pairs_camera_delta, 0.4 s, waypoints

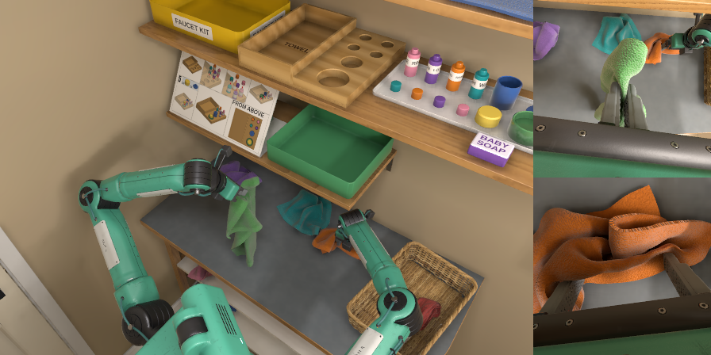R 311 261 1614, 16 57 81, 80 41 -44, 100. L -75 39 1343, 50 21 84, 68 50 -53, 6. Base. Camera 1362, -4 -70 -71

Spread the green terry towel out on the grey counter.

R: position x=+14 y=-9 z=+10 rotation rx=+1.6 ry=+2.5 rz=+0.6 grip=+1 | L: position x=+0 y=+0 z=+0 rotation rx=-0.1 ry=-0.2 rz=+0.0 grip=-1 | base forward=+0 left=+0 turn_left=+0.0
